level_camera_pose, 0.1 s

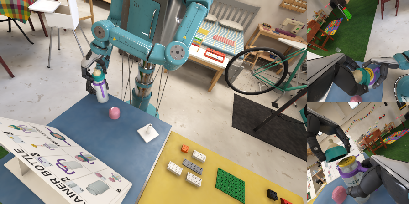R -182 540 572, 59 20 -78, -79 -1 -61, 51, tips 18 11 124, 22 76 125, 4 77 125. L -186 443 572, 27 94 21, 86 -33 38, 50, tips 14 -13 124, 21 -78 125, 4 -78 125. Base. Camera 613, 13 71 70, 98 -19 0
R454635393559520422421499439051t500500500i500500500m500500500 L453611393527594521586467538050t500500500i500500500m500500500 B500500500

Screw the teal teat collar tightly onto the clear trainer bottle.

R454637394559522423421500439035t498537492i498477494m500485496 L453611393527594521586467538035t503463490i499523495m500512497
